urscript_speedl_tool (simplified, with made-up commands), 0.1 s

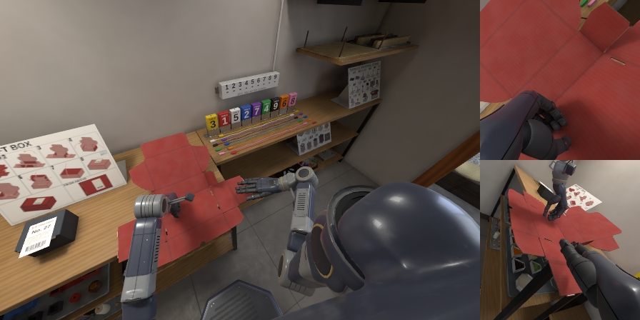R 76 637 376, -31 95 5, -94 -32 12, 27, tips 55 104 74, 27 144 97, 4 148 108, -17 145 98, -39 121 88. L -264 635 309, 4 99 -11, 32 -12 -94, 15, tips 15 -32 124, 21 -62 126, 4 -63 126, -12 -63 121, -27 -64 109. Base. Head -28 46. Camera 1475, 0 72 69, 100 0 0

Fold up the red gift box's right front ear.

right: speedl(in_tool([0.150, -0.162, 0.066, -0.21, -0.06, 0.22]), a=5)
right: rq_move(180)
right: set_thumb([0.000, 0.000, 0.000])
right: set_index([0.000, 0.000, 0.000])
right: set_middle([0.000, 0.000, 0.000])
right: set_ring([0.000, 0.000, 0.000])
right: set_little([0.009, -0.028, 0.026])
left: speedl(in_tool([0.001, 0.004, -0.002, 0.00, 0.00, 0.00]), a=5)
left: rq_move(185)
left: set_thumb([0.000, 0.000, 0.000])
left: set_index([0.000, 0.000, 0.000])
left: set_middle([0.000, 0.000, 0.000])
left: set_ring([0.000, 0.000, 0.000])
left: set_little([0.000, 0.000, 0.000])
set_base([0.000, 0.000, 0.00])
set_head([0.00, 0.00])
